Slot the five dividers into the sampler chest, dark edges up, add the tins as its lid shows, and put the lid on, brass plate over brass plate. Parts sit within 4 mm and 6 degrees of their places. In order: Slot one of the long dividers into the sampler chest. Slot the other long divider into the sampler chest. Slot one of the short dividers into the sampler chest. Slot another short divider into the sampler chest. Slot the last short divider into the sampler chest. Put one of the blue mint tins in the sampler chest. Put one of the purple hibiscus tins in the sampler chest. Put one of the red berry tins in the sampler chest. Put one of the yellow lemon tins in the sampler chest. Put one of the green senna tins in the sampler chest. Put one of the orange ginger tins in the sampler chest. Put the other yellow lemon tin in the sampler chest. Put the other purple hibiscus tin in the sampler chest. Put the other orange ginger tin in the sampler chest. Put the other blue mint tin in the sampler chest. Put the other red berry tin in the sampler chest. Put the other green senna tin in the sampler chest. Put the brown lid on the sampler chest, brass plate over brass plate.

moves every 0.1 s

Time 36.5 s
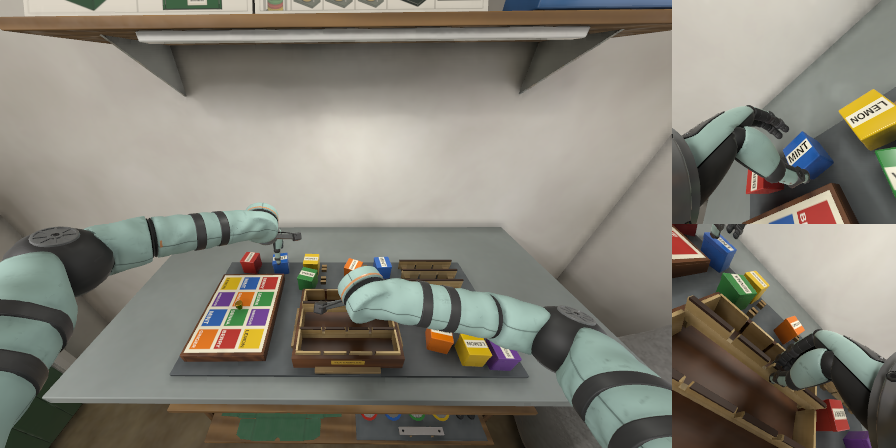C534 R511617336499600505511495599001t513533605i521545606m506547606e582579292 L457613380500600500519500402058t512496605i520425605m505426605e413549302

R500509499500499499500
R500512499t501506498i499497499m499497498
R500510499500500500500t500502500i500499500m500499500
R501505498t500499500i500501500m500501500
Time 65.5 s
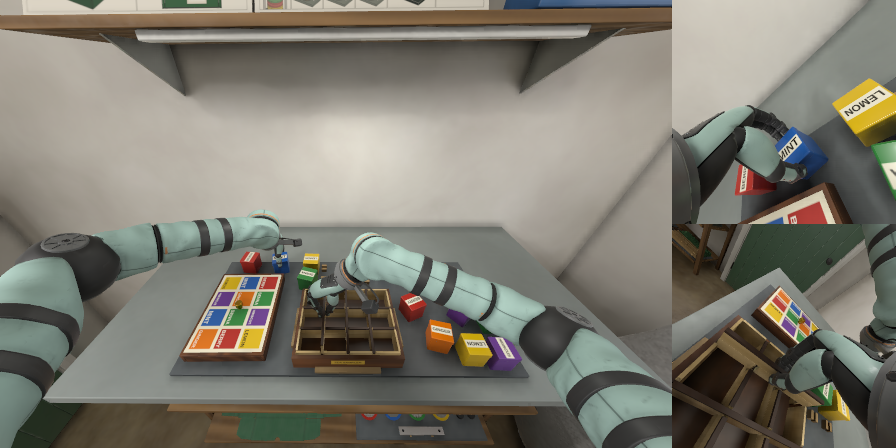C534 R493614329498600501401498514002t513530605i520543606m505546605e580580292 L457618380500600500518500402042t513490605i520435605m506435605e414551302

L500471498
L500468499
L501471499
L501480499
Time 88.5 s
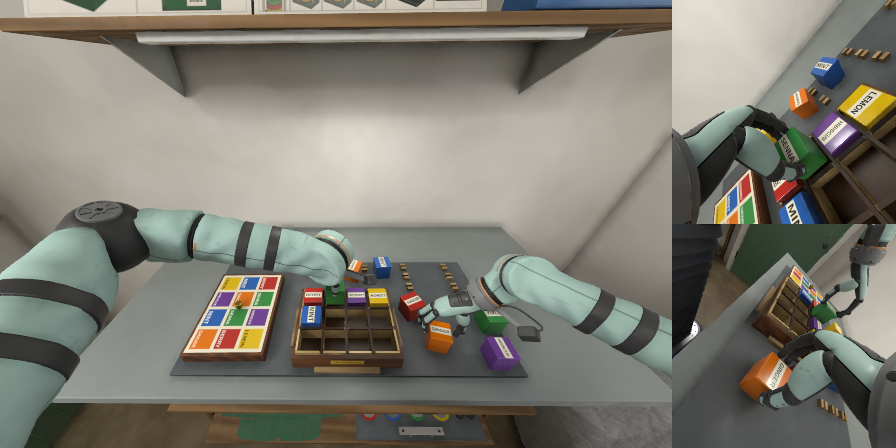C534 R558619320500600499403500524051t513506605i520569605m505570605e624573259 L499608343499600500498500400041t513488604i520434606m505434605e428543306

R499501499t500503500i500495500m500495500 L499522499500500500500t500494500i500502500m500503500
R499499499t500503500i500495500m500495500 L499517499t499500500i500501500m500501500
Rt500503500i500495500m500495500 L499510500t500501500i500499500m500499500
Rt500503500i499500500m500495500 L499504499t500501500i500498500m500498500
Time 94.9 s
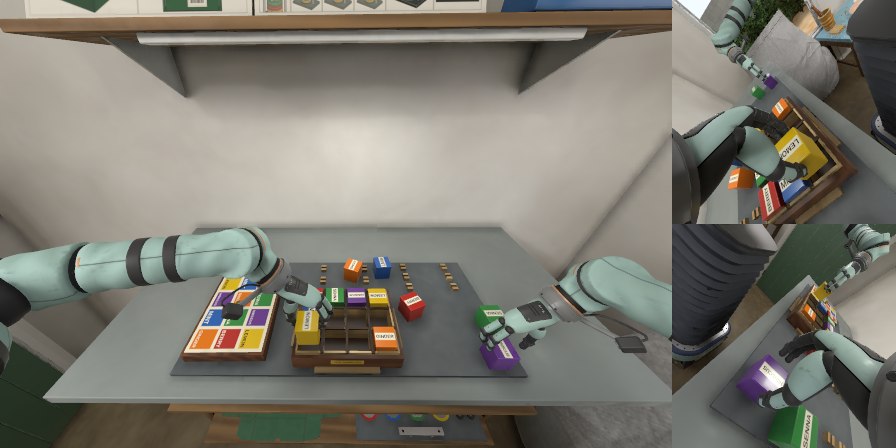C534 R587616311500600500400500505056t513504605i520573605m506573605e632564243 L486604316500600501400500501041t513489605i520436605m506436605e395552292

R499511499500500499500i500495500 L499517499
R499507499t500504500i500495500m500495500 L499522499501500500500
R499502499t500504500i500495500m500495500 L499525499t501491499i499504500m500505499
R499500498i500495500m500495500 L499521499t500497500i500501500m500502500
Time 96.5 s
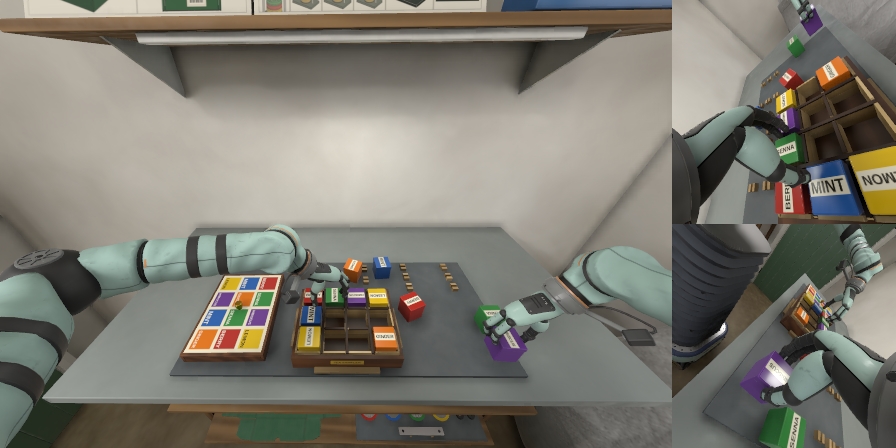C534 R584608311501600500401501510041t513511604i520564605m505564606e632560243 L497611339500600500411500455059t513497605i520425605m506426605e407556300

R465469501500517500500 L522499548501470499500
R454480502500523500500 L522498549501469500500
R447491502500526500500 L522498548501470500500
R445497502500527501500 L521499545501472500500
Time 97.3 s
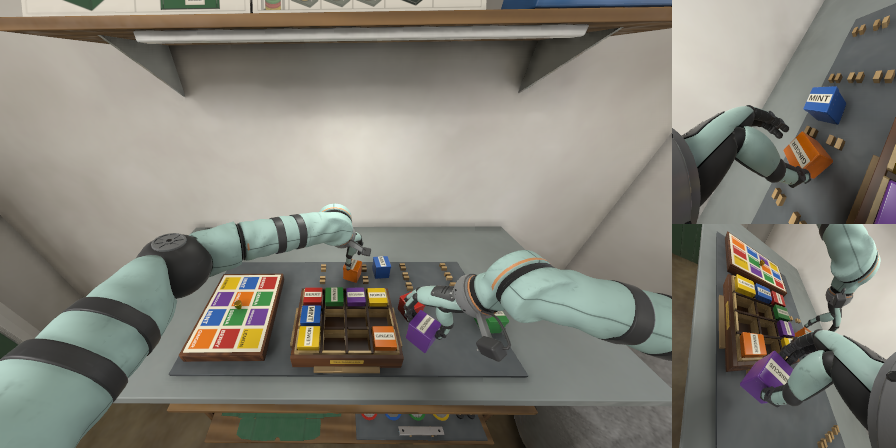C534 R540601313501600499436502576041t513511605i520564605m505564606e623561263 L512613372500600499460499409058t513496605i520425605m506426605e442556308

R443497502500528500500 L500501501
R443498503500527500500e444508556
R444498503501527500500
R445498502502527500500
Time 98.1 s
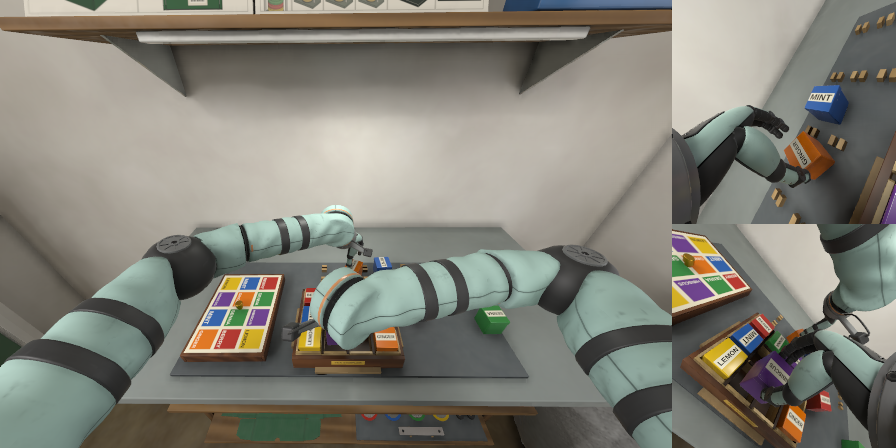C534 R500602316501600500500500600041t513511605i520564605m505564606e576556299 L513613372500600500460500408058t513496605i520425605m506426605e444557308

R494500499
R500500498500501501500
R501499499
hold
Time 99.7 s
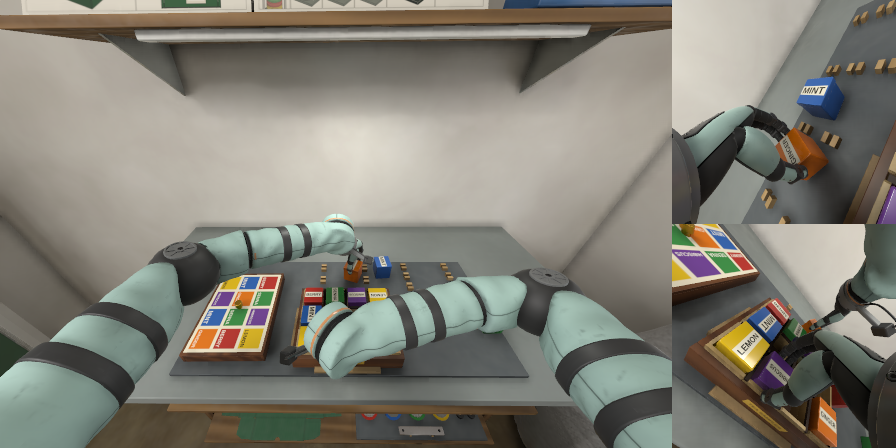C534 R499617316502600502503498600044t512509605i520565605m505566605e572566298 L513618372500600501461500408043t513491605i520436605m506436606e444560307

R500493498t500498500i500503500m500502500 L499498498t500496500i499501500m500501500
R501484499t500497500m500502500 Lt501491499i499503500m500503499
R504470501500498500500t500494500i500508500m500508500 Lt501488498i500505499m499505498
R510460502500495500500t500496500
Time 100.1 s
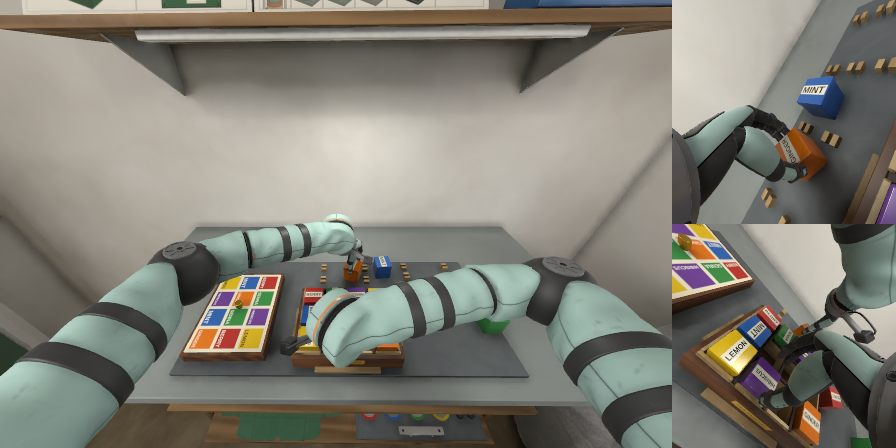C534 R501608316502600502500498600053t512505605i520571605m505571605e573561299 L513618372500600501461500408041t513490604i520435605m505435605e444560307

R525461505500490500500 L500494498t500488499i500507499m500507499
R540469509499485500500t501500500 L500488498m500507499
R549480511499482500500 L501475496
R552490512499480500500e562516465 L500462492500498500500e493477501
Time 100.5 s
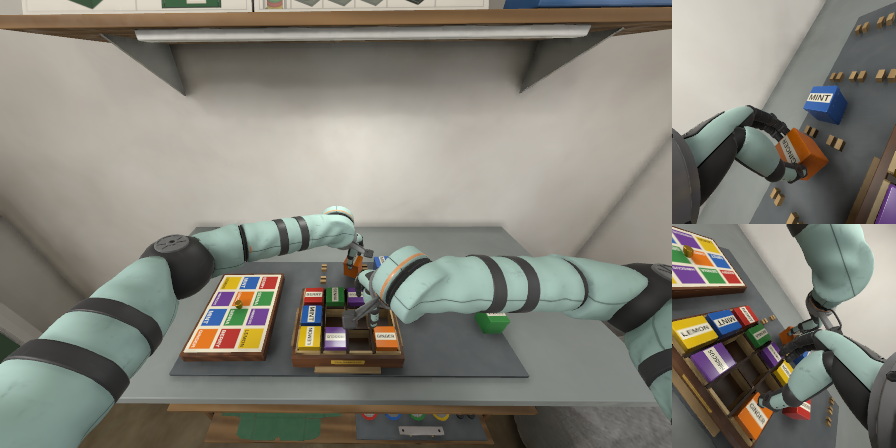C534 R518596321501600501477499597058t513504605i520574605m505574605e594557291 L513611371500600501461501408041t513490605i520436605m506436605e443557307

R553496513499479500500 L494459479500495500500e484471500
R552498513500480500500 L488463465500491500500e477470498
R551499512500480499500 L484474455500488500500e475473496
R551499512500479499500 L483485449499487500500e479476495
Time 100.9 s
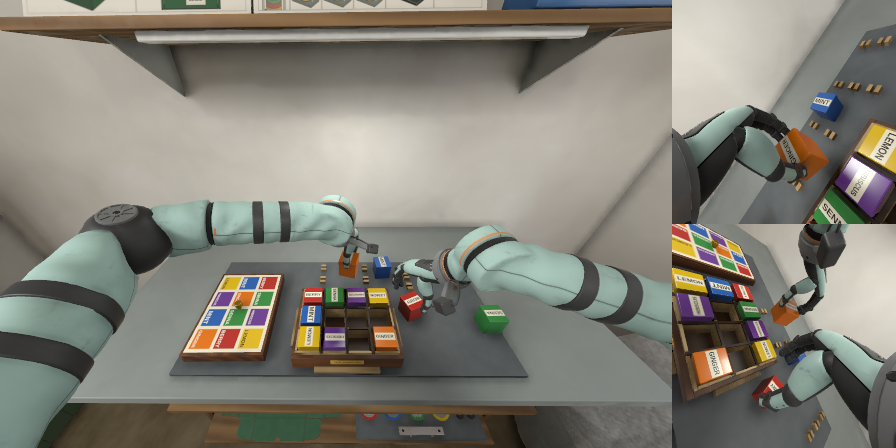C534 R542596327501600500448500585058t513504605i520574605m505574605e616561273 L508598355500600502475502403041t512490605i520436605m506436605e433544307

R551499514500479500500 L482493447499486500500
R551499514500479500500 L483498448499486500500
R550499513500480500500 L485503453499487500500
R547499511500481500500 L487507461499490501500
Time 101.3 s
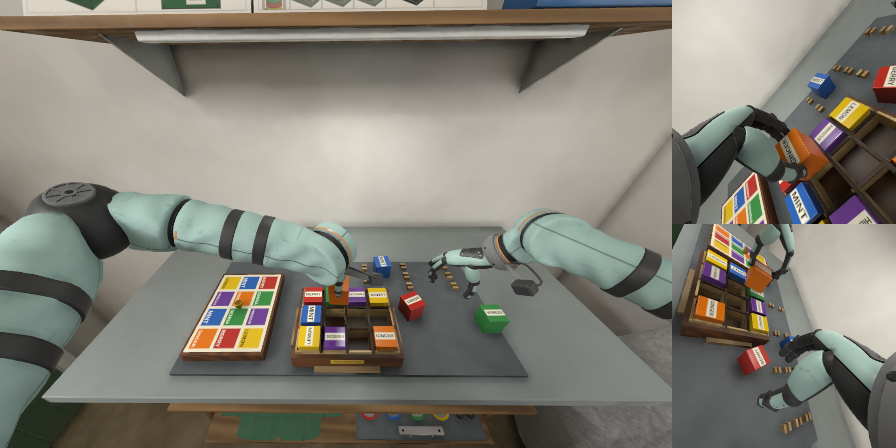C534 R565596333500600500425500566058t513504605i520574605m505575605e625560261 L501598335501600502494502400041t512490605i520436605m506436605e427535305

R535498508500485500500 L491509475499493501500
R523498506500490499500 L495508486
R511499503500495499500 L497504493
R503499500500498499500 L498501497499499500500
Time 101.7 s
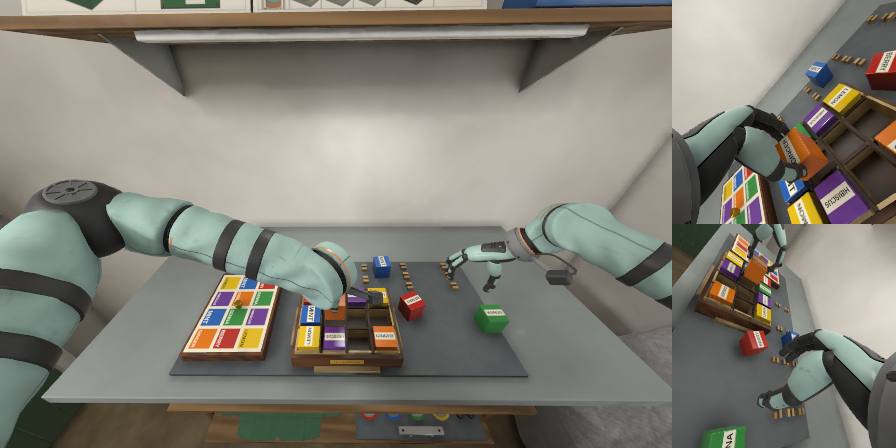C534 R574596335499600500417500555058t513504605i520574605m505575605e626561259 L499601329500600501499501400041t512490605i520436605m506436605e427534304

hold
L499498499
hold
hold
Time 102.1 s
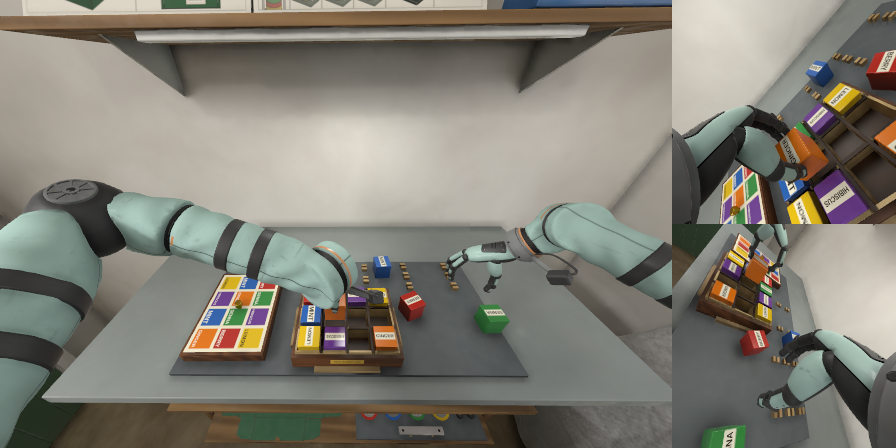C534 R574596335500600500416500555058t513504605i520574605m505575605e626561259 L499601329500600501500501400041t512490605i520436605m506436605e428534304

R495498503500502500500 L499501500500500501500
R490498508500506500500 L499504501500500502500
R480501517500513499500 L499510501
R470505527500519499500 L499517500500500501500
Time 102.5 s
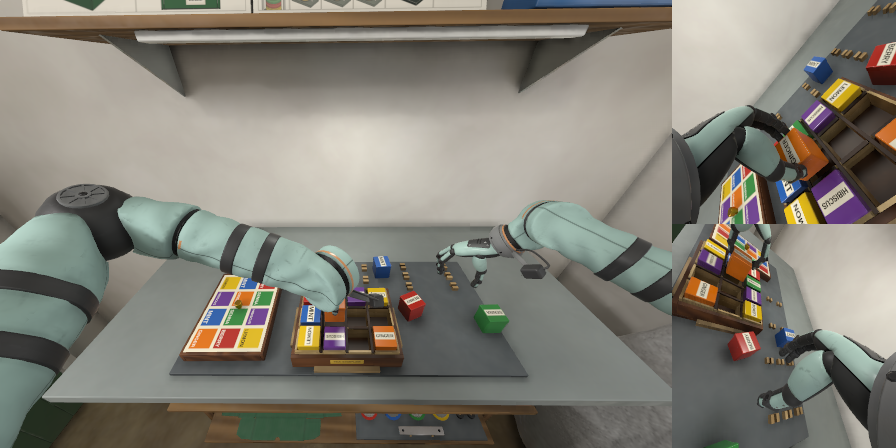C534 R568597341500600499425501566058t513504605i520574605m505575605e623562264 L499605330498600501500501400041t512490605i520436605m506436605e429536305

R464509534501523500500 L498521500
R460515537501526500500 L498521499t500491499i500504499m500504499
R459519538501527500500 L498516498t500497500i500501500m500502500
R460521537501526499500 L498510499t500501500i500499500m500499500
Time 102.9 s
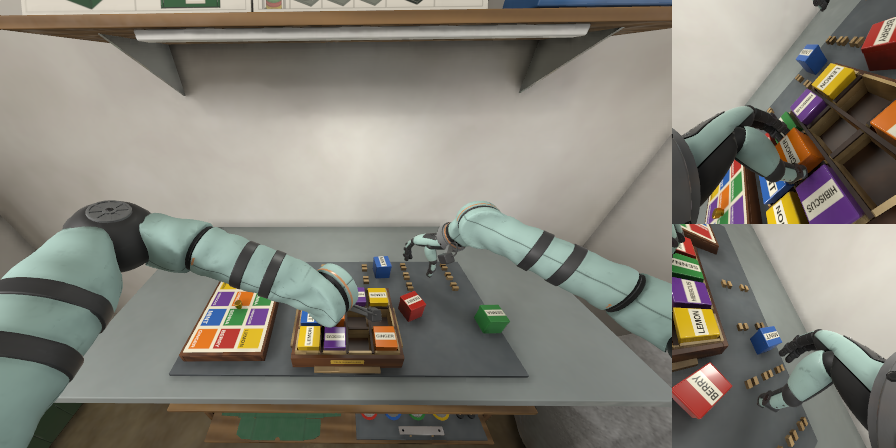C534 R552605358500600498456501590058t513504605i520574605m505575605e611565278 L499614330497600500500500400042t512491605i520436605m506436606e430542306

R460520536501526499500 Lt500501500i500499500m500499500
R462518535502525499500 L499498499t500502500i500498500m500498500
R469513528502520499500 L499492499t500503500i500497500m500497500
R477508520501515500500 L499483499i500497500m500497500
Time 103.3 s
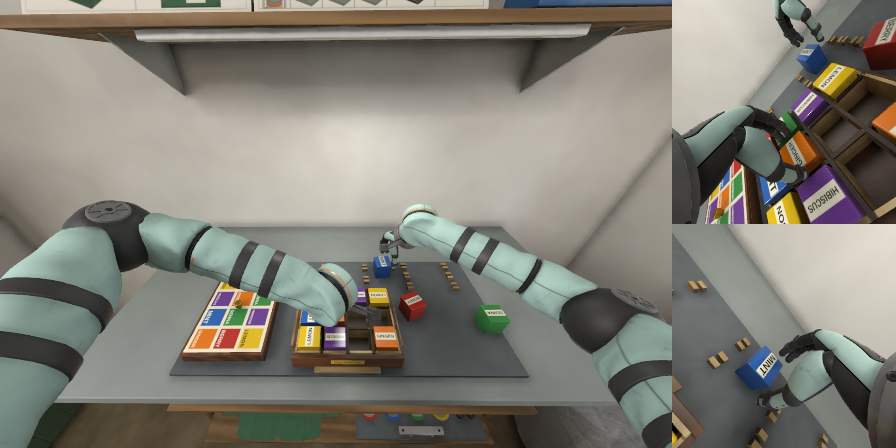C534 R538612372500600498487502599058t513504605i520574605m505575605e591569291 L499612330497600501500501400047t512493605i520434605m506434606e430542306

R486504511501509500500 L499476500500504500500t500506500i500491500m500491500
R494500503501504500500 L497473502500510500500t500504500
R499499500 L491481507499522500500t500502500
L487490512499534499500
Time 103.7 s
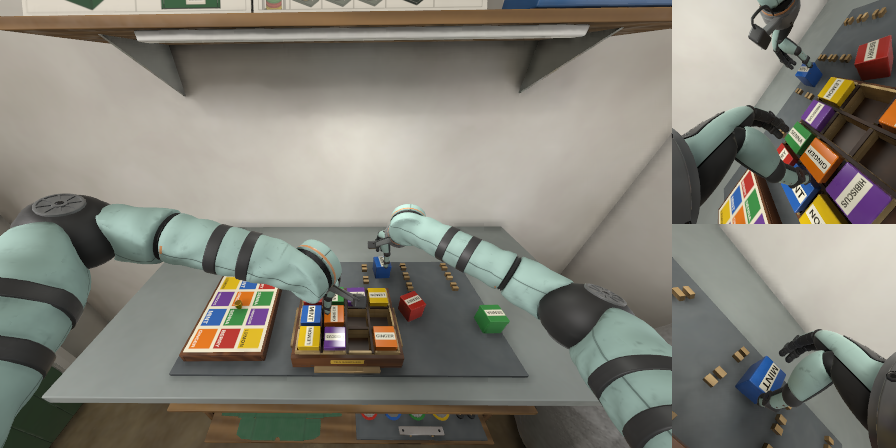C534 R535613375500600499493501600058t513504605i520574605m505575605e584569294 L496604333497600500475499403059t512497605i520426605m506426606e422538304

L483496515499541499500
L480499517499544499500
L481500516499544499500
L484498515500541498500
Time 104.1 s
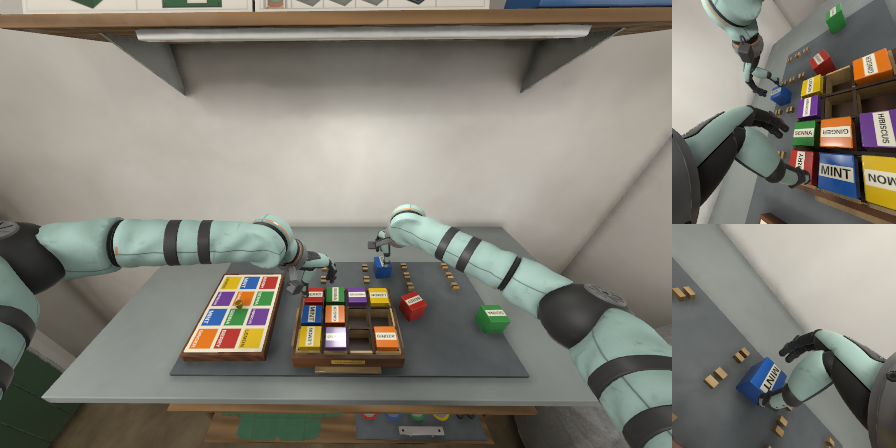C534 R535613375500600499493501600058t513504605i520574605m505575605e585569294 L489603340498600499421498439059t512497605i520425605m506425606e406544298

L489498512500531498500
L493499508501520499500
L497499503501511500500
hold
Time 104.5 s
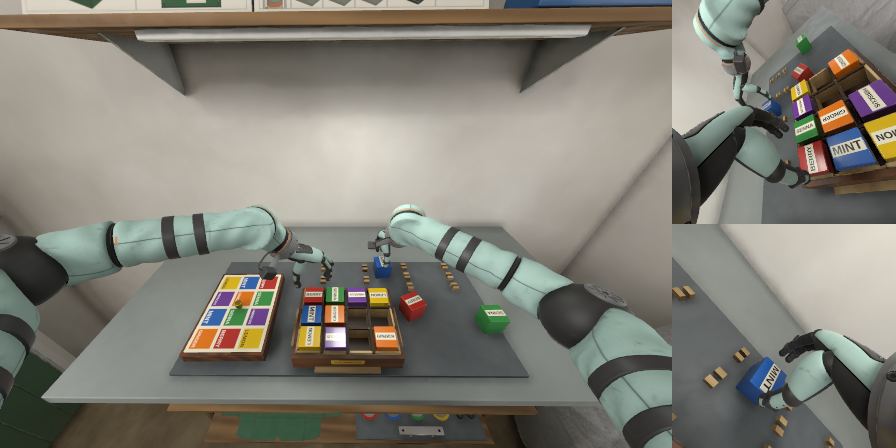C534 R535614375500600499493501600058t513504605i520574605m505575605e585569294 L486603343500600500408500461059t512497605i520425605m506425606e403548297

hold
L500499498500500500500
hold
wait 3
R501498498 L501498499
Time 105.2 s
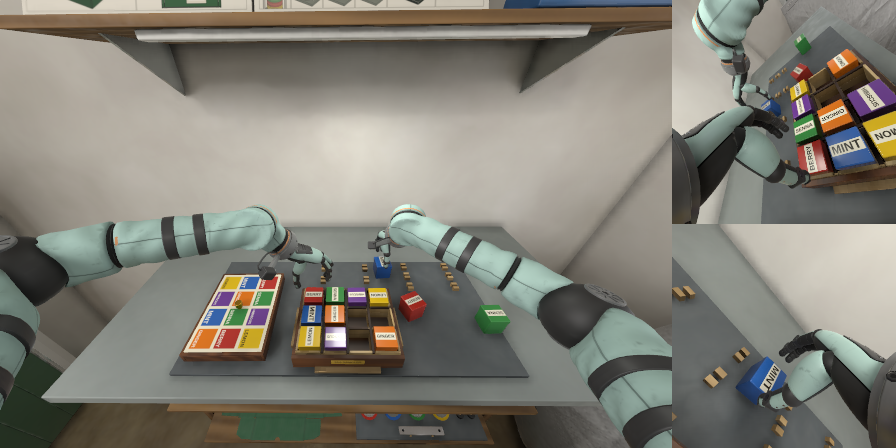C534 R535614375500600499493501600058t513504605i520574605m505575605e585569294 L486603343500600500408500462059t512497605i520425605m506425606e403548297

hold
hold
hold
R502501498501500500500
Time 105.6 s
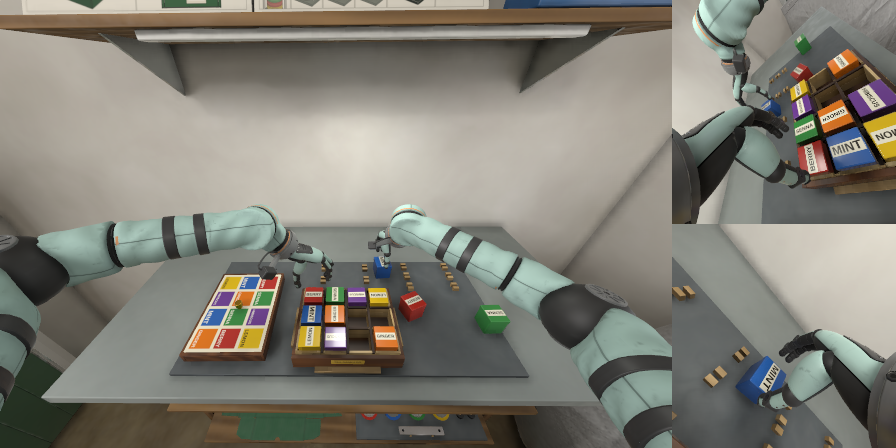C534 R535614375500600499493501600058t513504605i520574605m505575605e585569294 L486603343500600500408500462059t512497605i520425605m506425606e403548297

R502505498t500502500i500497500m500497500
R502509498t500505500i500495500m500495500
R501510499
R500507499t500504500i500495500m500495500
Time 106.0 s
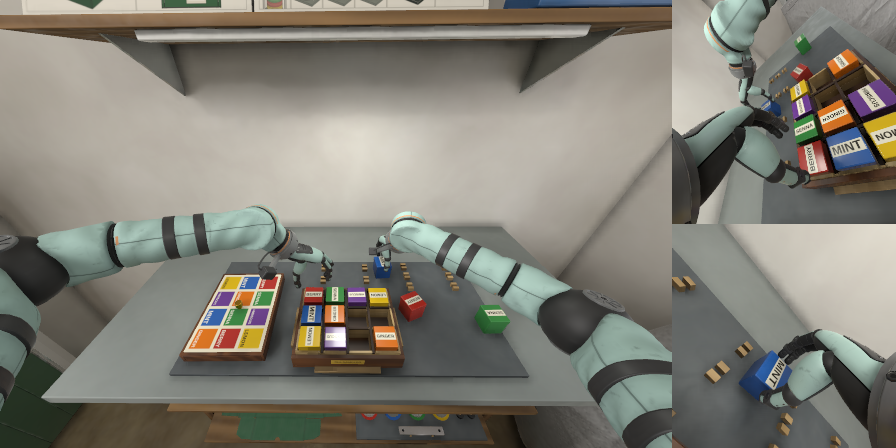C534 R536618374500600500493500600050t513508605i520570605m505570605e585572293 L486603343500600500408500462059t512497605i520425605m506425606e403548297

R500503498501500500500t500504500i500495500m500495500
Rt500504500i500495500m500495500
R501499499t500504500i500495500m500495500 L501498498
Rt500499500i500499500m500495500
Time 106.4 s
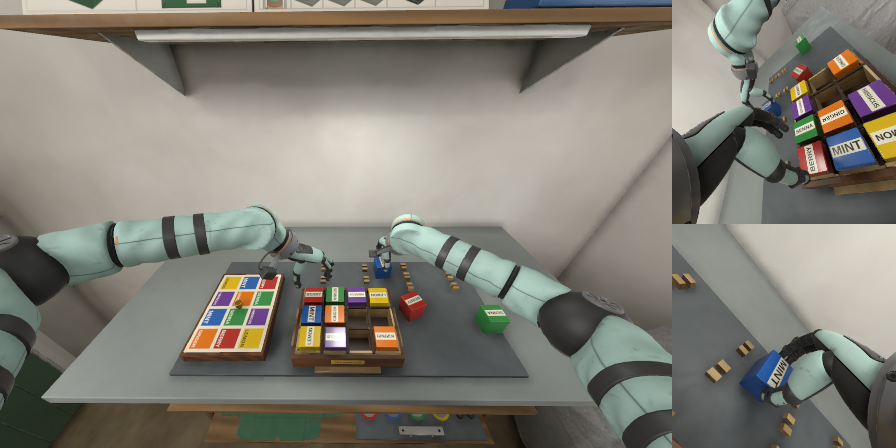C534 R536619375500600501493499600043t513510605i520565605m505566606e585572293 L486603343500600500408500462059t512497605i520425605m506425606e403548297

Rt500503500i500499500m500499500
Rt500508499i500497500m500498499
Rt500513498i499495499m500497498
Rm500495498
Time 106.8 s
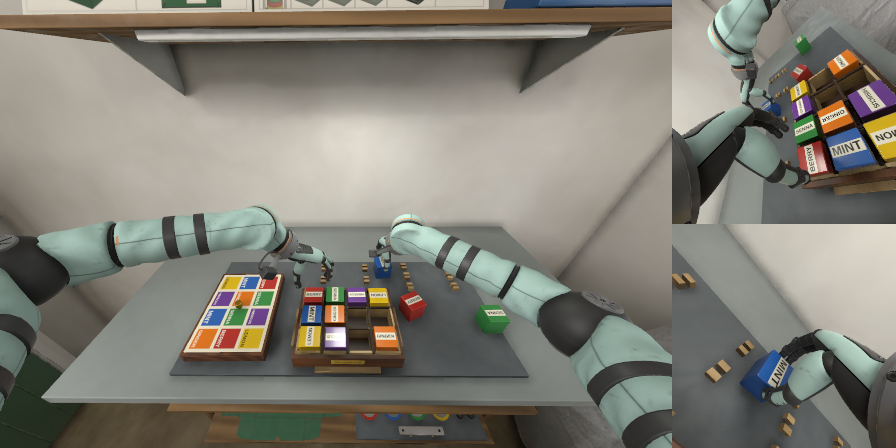C534 R536619375500600501493499600042t513512604i520566605m505566605e585572293 L486603343500600500408500462059t512497605i520425605m506425606e403548297

R500498498t500512499i499493499m500493499
R500494498
R500488498
R499475497
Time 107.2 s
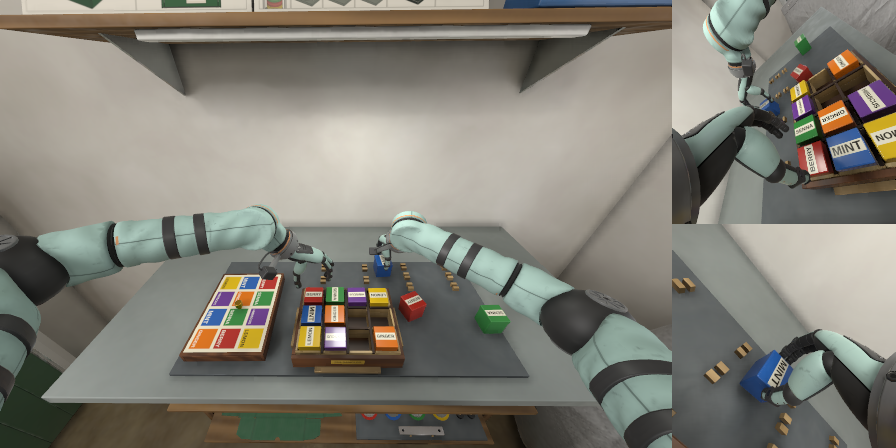C534 R536616374500600501493499600041t513511605i520565605m505565605e586571293 L486603343500600500408500462059t512497605i520425605m506425606e403548297

R498463493500501500500
R493463480
R487470466500501500500
R484480456500502500500
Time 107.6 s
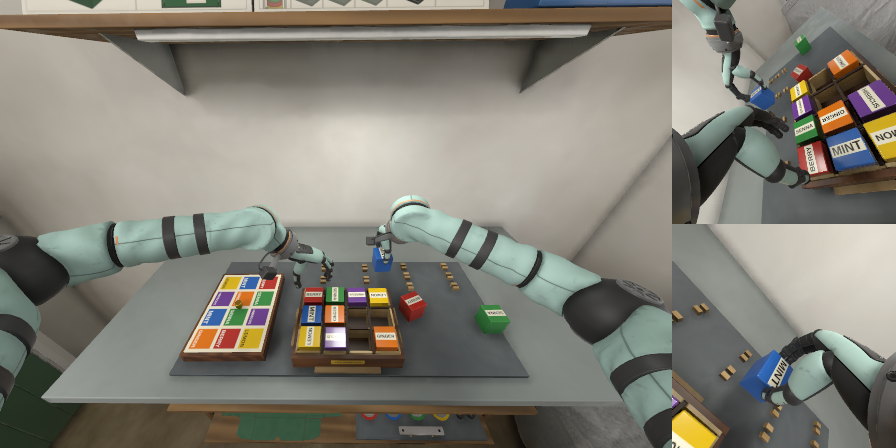C534 R532602364500600502495499600041t513511605i520565605m505565606e590565293 L486603343500600500408500462059t512497605i520425605m506425606e403548297

R482490450499502500500
R481496448499502500500
R480498447499502500500
R480499447499502500500
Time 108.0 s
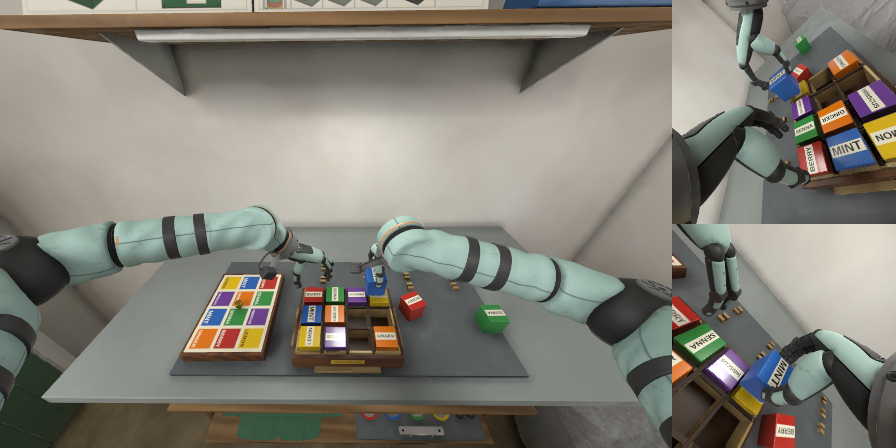C534 R523600341500600502498498600041t513511605i520565605m505565606e594563291 L486603343500600500408500462059t512497605i520425605m506425606e403548297

R480500448499502500500
R481499449499502500500
R482499452
R486501462499501500500
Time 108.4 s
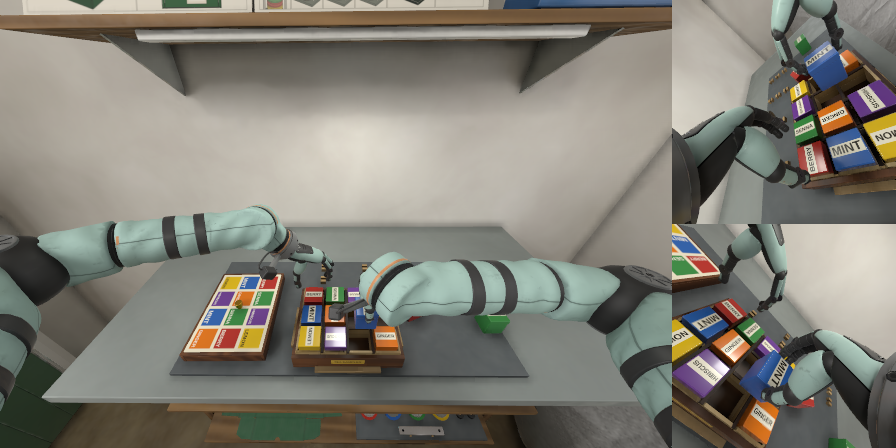C534 R515601321500600502501498600041t513511605i520565605m505565606e591560293 L486603343500600500408500462059t512497605i520425605m506425606e403548297

R490502473
R495502485499501500500
R498501494
R500499498499500500500
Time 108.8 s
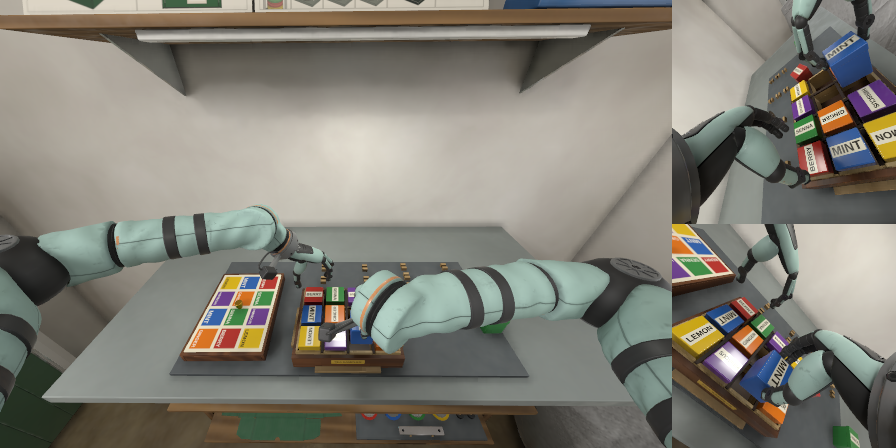C534 R513602316500600501502499600041t513511605i520565605m505565606e588558295 L487603343500600500408500462059t512497605i520425605m506425606e403548297

hold
hold
hold
R499500499500500499500t502512498i500495499
R499503500499501498500
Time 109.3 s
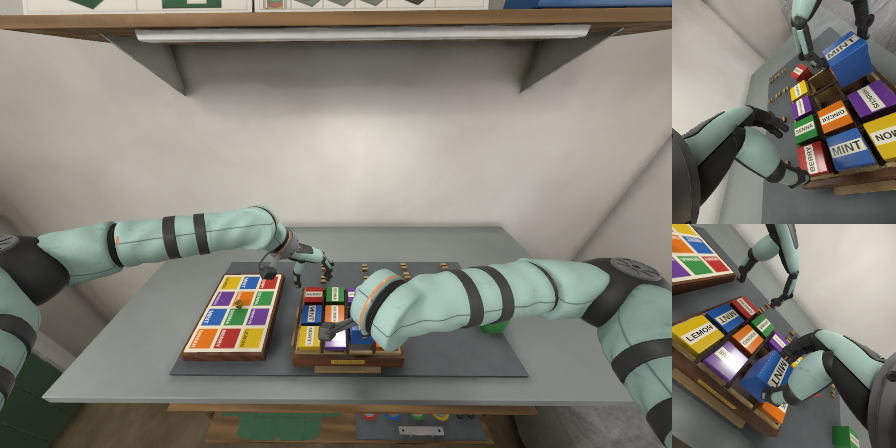C534 R513602316501600500502500600041t513511605i520565605m505565606e587558295 L486603343500600500408500462059t512497605i520425605m506425606e403548297

R499510500
R500517500499500499500
R501522499
R500524499t500509499i500496500m500496499
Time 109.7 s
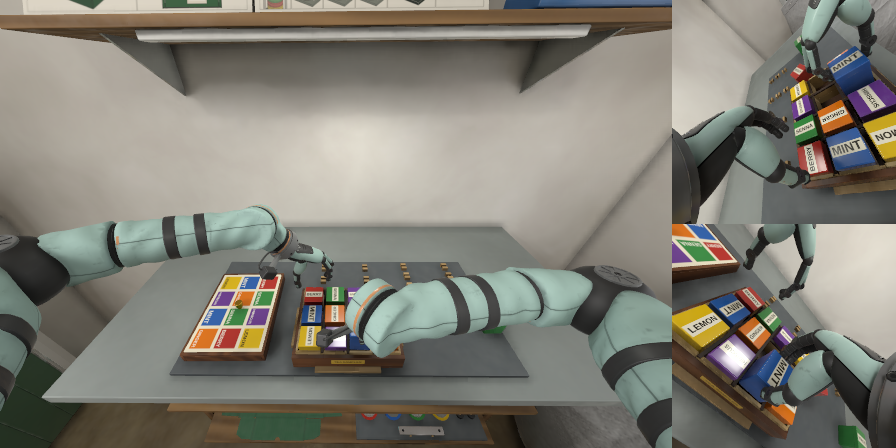C534 R513609316503600499502501600041t514511604i520565605m505565606e586563295 L487603343500600500408500462059t512497605i520425605m506425606e403548297

R500521498t500503500i500498500m500498500
R501515498t500499500i500501500m500501500
R500508499t500499500i500501500m500501500
R500501499t500498500i500502500m500502500
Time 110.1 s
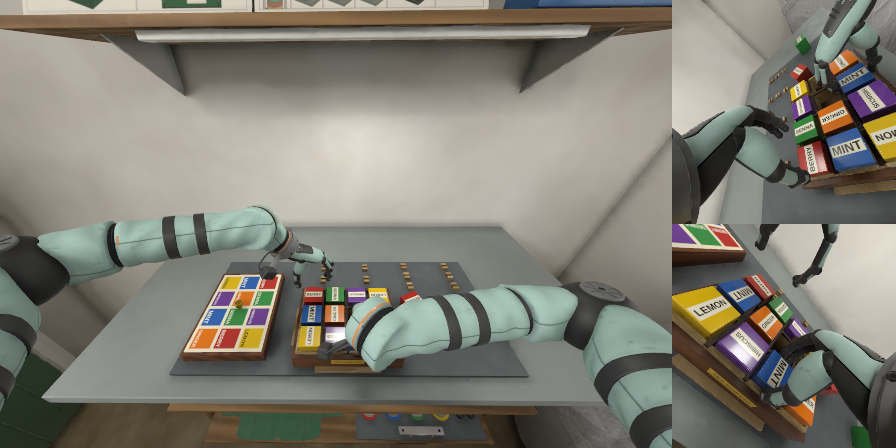C534 R513617316503600499502501600044t514509604i520566605m505566605e586568294 L486603343500600500408500462059t512497605i520425605m506425606e403548297

R500495499t500498500i500503500m500503500
R501489499t500498500m500503500 L501499499
R505484500t500494500i500507500m500508500 L505499499e506498503
R512482501t499496500e512493496 L512498498
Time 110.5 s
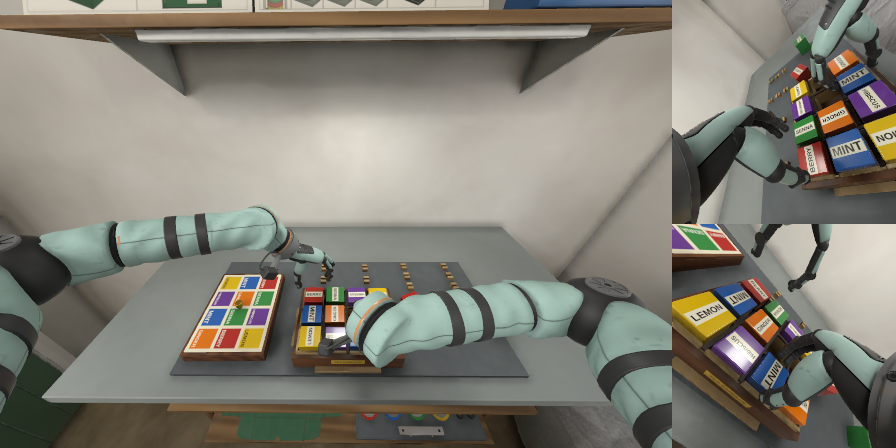C534 R514613316503600499502501600050t514507604i520570605m506570606e587566294 L487603343500600500408500462059t512497605i520425605m506425606e404548297

R526488503 L527498497
R541496505 L542499497
R550498508501499501500 L551498497
R554499509 L554498496
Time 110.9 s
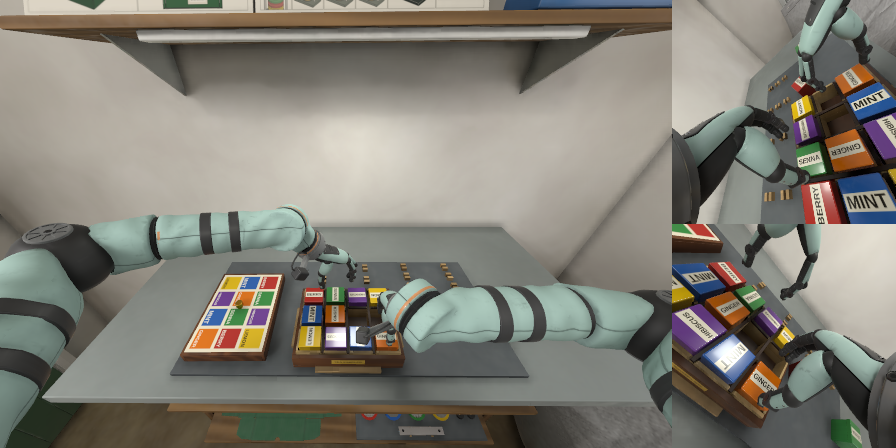C534 R530611319502600499502501600058t513504604i520574605m506575606e603565285 L503603342500600500408500462059t512497605i520425605m506425606e417548303

R554499508 L555498495
R553498508500500500500 L554499495e550500510
R552498508 L553500496e551501506
R552498509500499500500 L553503496e551506502
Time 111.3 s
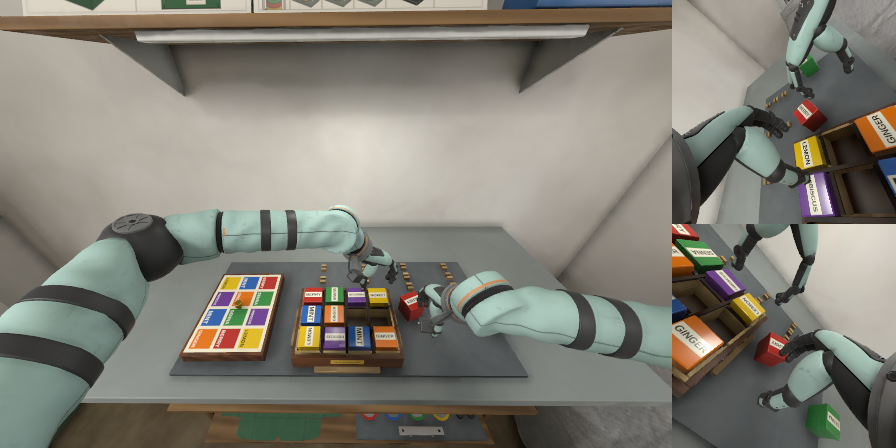C534 R553611323501600499501501600058t513504604i520574605m506575606e620561268 L527604341499600500408499462059t512497605i520425605m506425606e438548308

R553498509 L550512496e550514499
R553499509 L544520496e546519496
R551499508501500501500 L530519497e534517495
R550498508 L517514498
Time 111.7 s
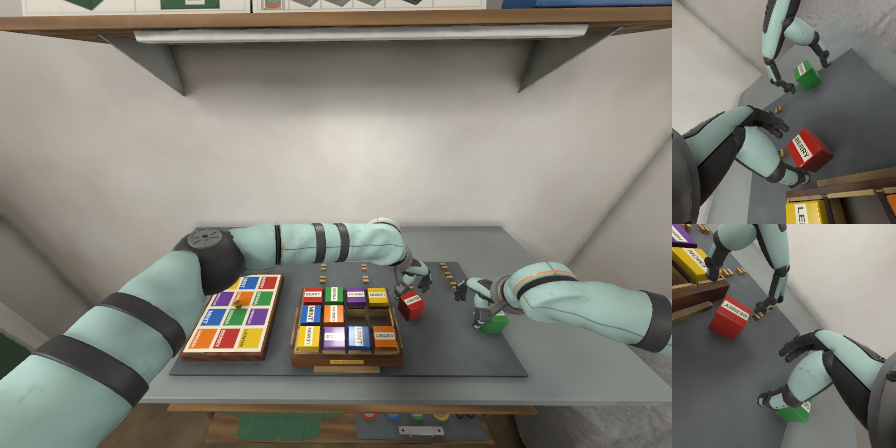C534 R577611327500600499500501600058t513504604i520574605m506575606e629554252 L546611340499600499408499462059t512497605i520425605m506425606e457554306

R543499507 L507507499
R534501506500499500500
R522503503
R511505501
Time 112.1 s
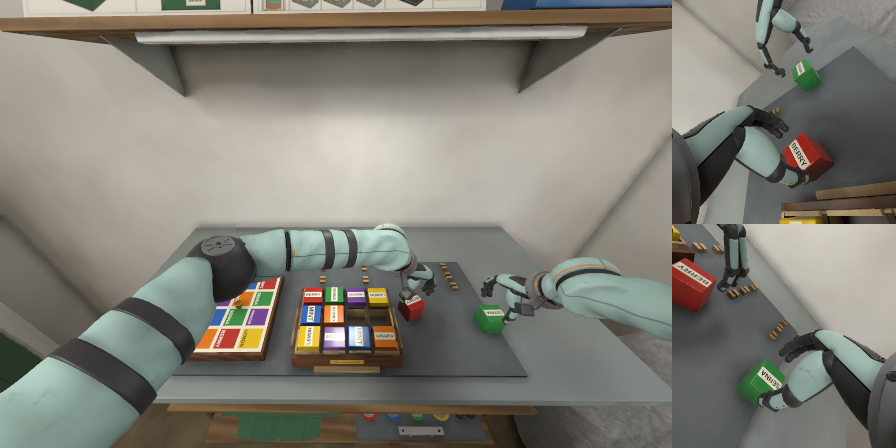C534 R593612330499600500499500600058t513504604i520574605m506575606e631550245 L549613340500600500408500462059t512497605i520425605m506425606e459556306

hold
R499500499
hold
hold
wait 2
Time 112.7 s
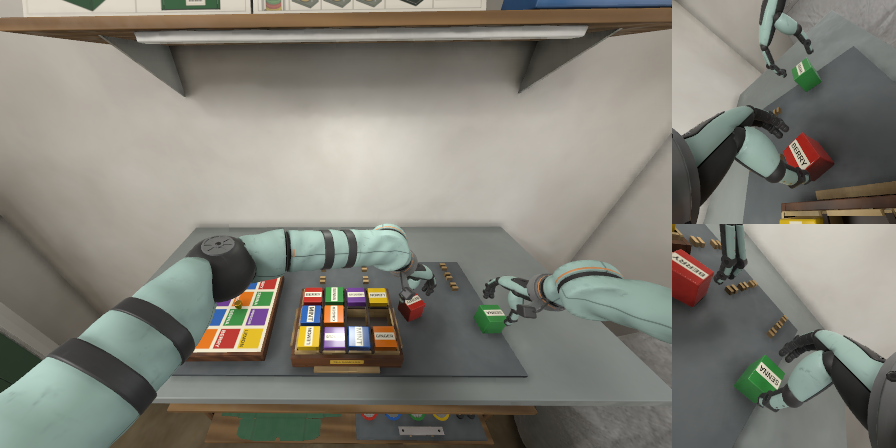C534 R594613330500600500499500600058t513504604i520574605m506575606e631551245 L549613340500600500408500462059t512497605i520425605m506425606e459555306

R498498500 L498498499
R497498500
hold
hold
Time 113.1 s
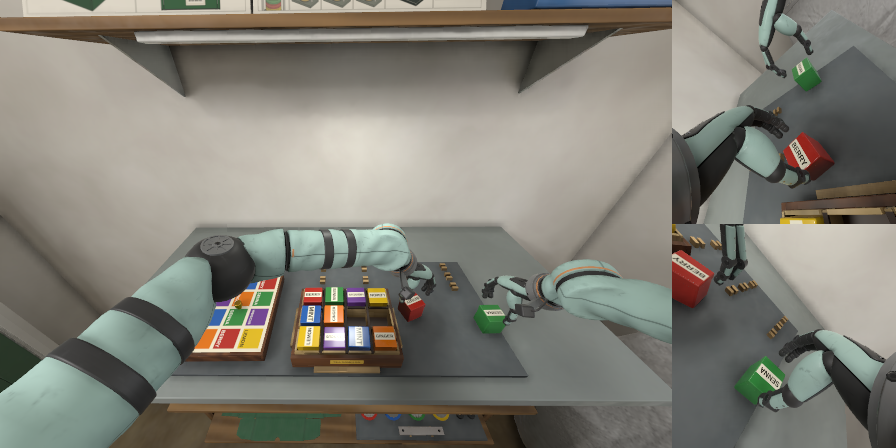C534 R594613331500600500499500600058t513504604i520574605m506575606e631551245 L548613340500600500408500462059t512497605i520425605m506425606e459555306

hold
L498501498
L497505498499500499500t500498500i500503500m500503500
L497509499t500496500i500505500m500505500
L498511499500500500500
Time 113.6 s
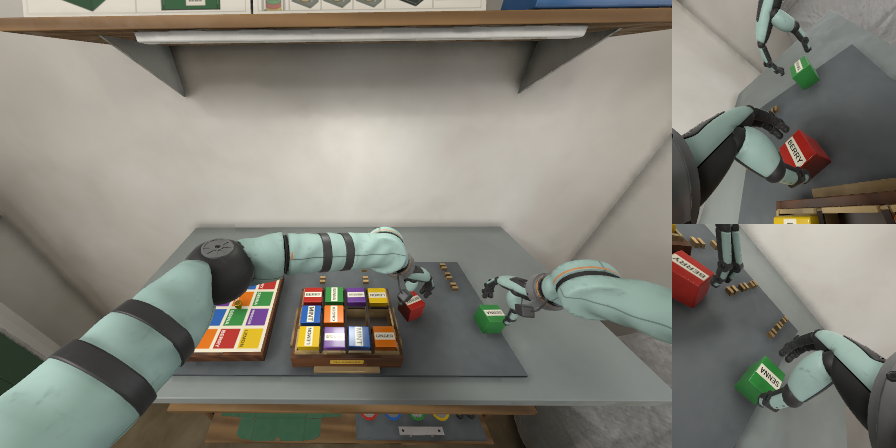C534 R594613331500600500499500600058t513504604i520574605m506575606e631551245 L548616340501600499408500462055t512495605i520428605m506427606e458557306

L498508498t500496500i500505500m500505500
L499503499t500496500i500505500m500505500
Lt500496500i500505500m500506500
Lt500496500i500505500m500506500
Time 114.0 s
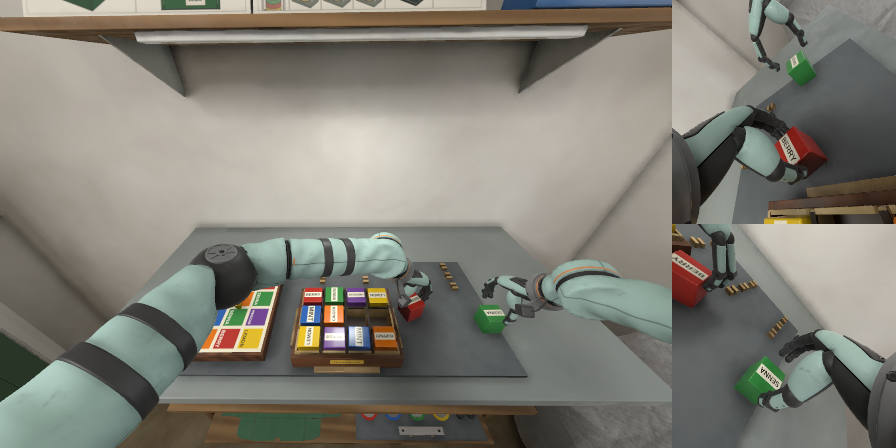C534 R594613331500600500499500600058t513504604i520574605m506575606e631551245 L548619340500600499408500462045t513491605i520433605m506433606e459559305

Lt500496500i500505500m500506500
Lt500500499i500501500m500501500
Lt500495500i499501500m500502499
Lt501490499i499503499m500504498
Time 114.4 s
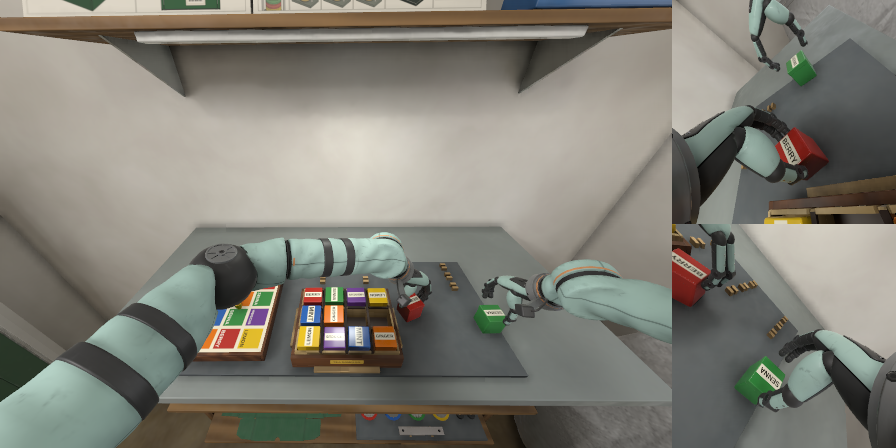C534 R594613331500600500499500600058t513504604i520574605m506575606e631551245 L548619340500600499408500462043t513491604i520435606m506435606e459559305

Lt501487499i499504499m500505498
Lt501489499i500505499
L498495498t500488499i500506500m499507499
L498489498
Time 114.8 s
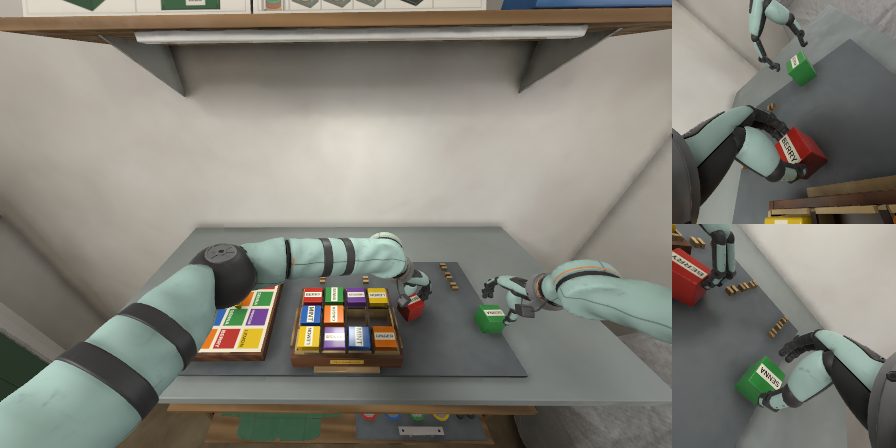C534 R594613331500600500499500600058t513504604i520574605m506575606e631551245 L548618340500600499408500462041t513490604i520436605m506436605e459559306

L497475498500501500500
L493462495500503500500i499506499
L481459490500509500500
L468464484500516500500
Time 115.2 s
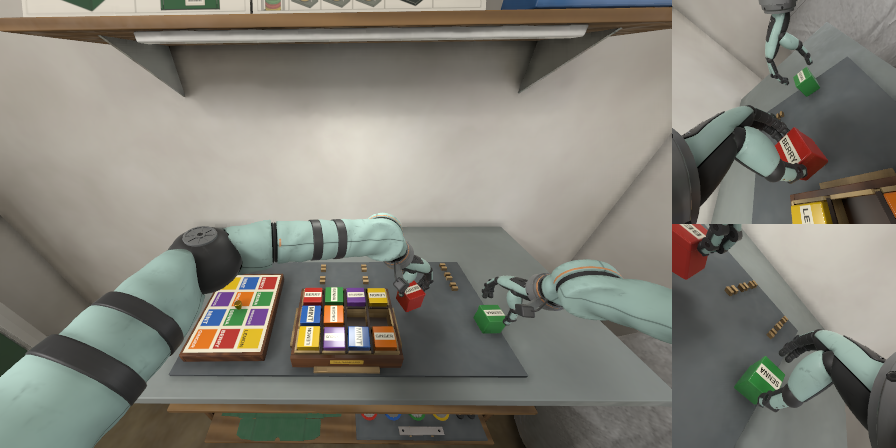C534 R593613331500600500499500600058t513504604i520574605m506575606e631551245 L544605338500600500405500468041t512490605i520436606m505436606e452552307

L460475480500521500500e459495503
L458489480499522500500e462503501
L467501484499517500500
L479509489499511500500
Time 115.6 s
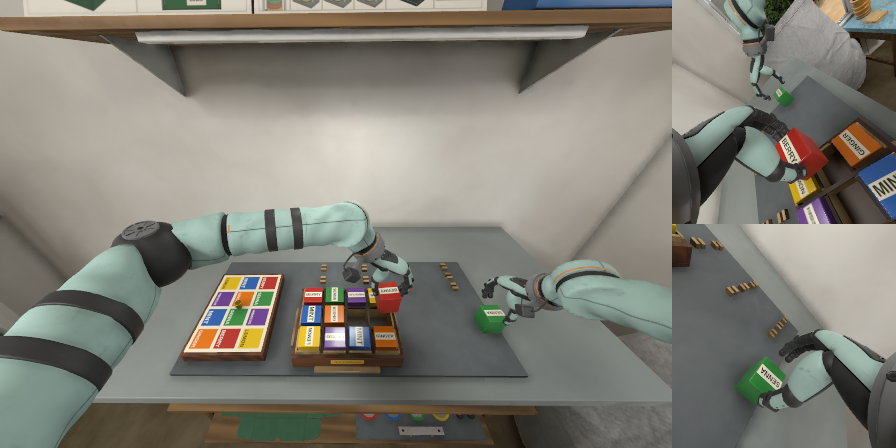C534 R594613331500600500499500600058t513504604i520574605m506575606e632551245 L528599330501600500400501496041t512490605i520436605m505436606e436551308

L490508494
hold
L499499498
L498498498500501500500
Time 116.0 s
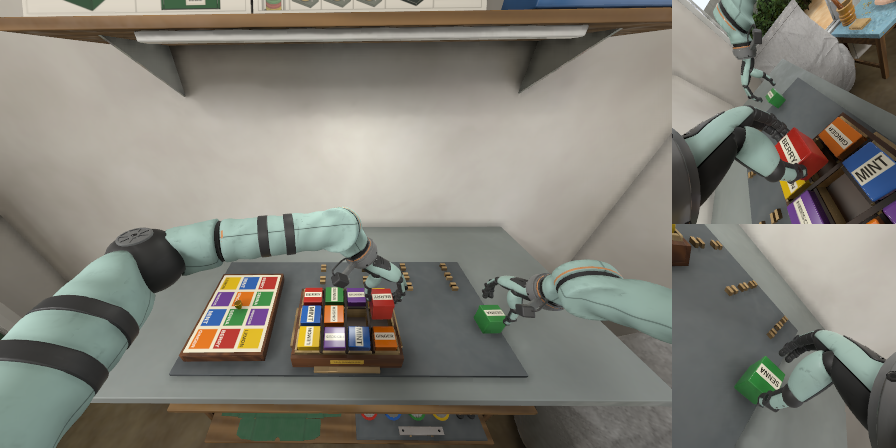C534 R594613331500600500499500600058t513504604i520574605m506575606e631551245 L526602329500600499400500501041t512490605i520436605m505436606e433553307

hold
hold
R499501499 L500501499
R499505499t500504500i500497500m500497500 L502504499
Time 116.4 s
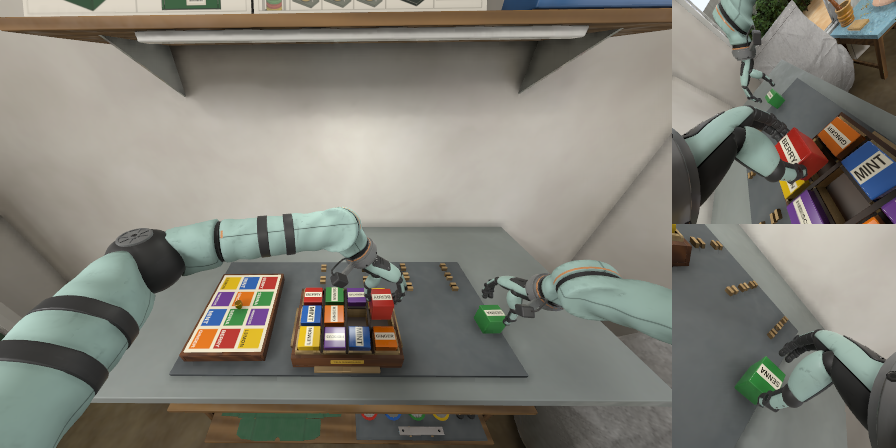C534 R594614331500600500499500600058t513504604i520574605m506575606e632551245 L526602329500600499400500501041t512490605i520436605m505436606e434554307

R500509499t500506500i500495500m500495500 L501510498500501500500
R500510499i500495500 L500516498
R499507499t500505500i500495500m500495500 L500521499
R498503499t500505500i500495500m500495500 L499524499t500491499i500504499m500504499
